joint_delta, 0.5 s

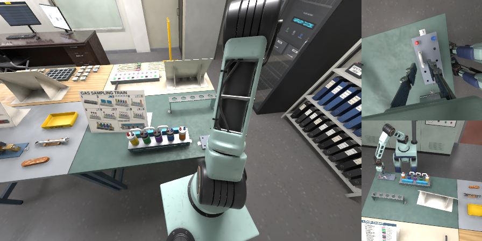R joints 22 35 -21 121 26 28 35, 339 -264 102, 0 0 -100, -99 14 0, 36. Torso joints 444. Base. Head -16 52. Camera -8 114 753, 59 -17 -79, -28 -96 0

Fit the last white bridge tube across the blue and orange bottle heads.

R519528522499517471484500 B500500500 E500500
